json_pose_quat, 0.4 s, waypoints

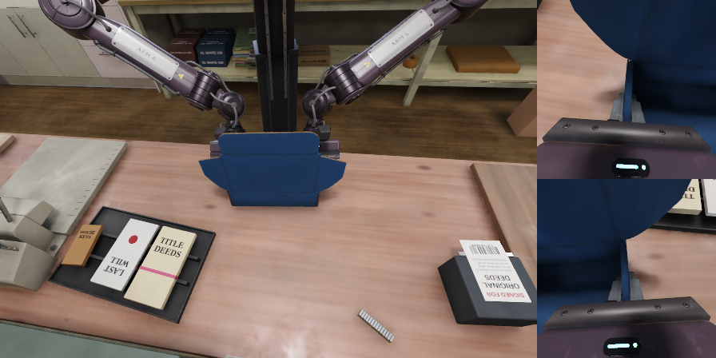R 452 -197 829, 63 -12 -76, -17 -99 1, 9. L 489 20 829, 63 -11 -77, -17 -98 -1, 9. Base. Camera 869 -117 1390, -60 2 -80, 12 99 -7
{"right": {"position": [0.452, -0.197, 0.829], "rotation": [0.035, 0.936, -0.077, 0.342], "gripper": 0.009}, "left": {"position": [0.489, 0.020, 0.829], "rotation": [0.026, 0.936, -0.083, 0.341], "gripper": 0.009}, "base": [0.000, 0.000, 0.000]}

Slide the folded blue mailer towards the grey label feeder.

{"right": {"position": [0.505, -0.155, 0.826], "rotation": [0.028, 0.937, -0.054, 0.343], "gripper": 0.007}, "left": {"position": [0.531, 0.063, 0.826], "rotation": [0.012, 0.937, -0.061, 0.343], "gripper": 0.007}}
